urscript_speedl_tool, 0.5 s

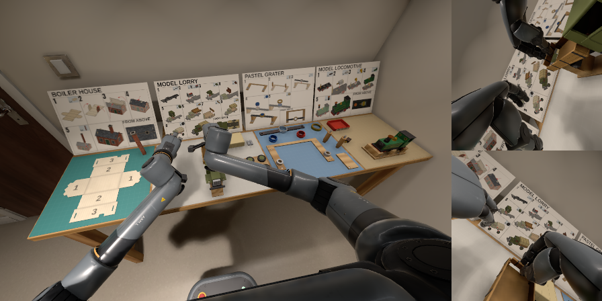R -74 494 505, -7 95 29, -21 -30 93, 0, tips 16 40 123, 24 55 125, 6 55 124, -14 43 56. L -228 500 461, -38 77 51, -31 42 -85, 73, tips 17 -2 123, 28 -92 125, 6 -92 125, -13 -40 67. Base. Camera 609, 0 74 67, 100 0 0

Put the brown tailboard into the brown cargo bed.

speedl(in_tool([0.001, 0.006, 0.003, 0.27, -0.01, 0.02]), a=5) # right
rq_move(255) # right
set_thumb([0.000, 0.000, 0.000]) # right
set_index([0.000, 0.000, 0.000]) # right
set_middle([0.000, 0.000, 0.000]) # right
set_ring([0.000, 0.000, 0.000]) # right
speedl(in_tool([0.000, 0.000, 0.000, 0.00, 0.00, 0.00]), a=5) # left
rq_move(60) # left
set_thumb([0.000, 0.000, 0.000]) # left
set_index([0.000, 0.000, 0.000]) # left
set_middle([0.000, 0.000, 0.000]) # left
set_ring([0.000, 0.000, 0.000]) # left
set_base([0.000, 0.000, 0.000])
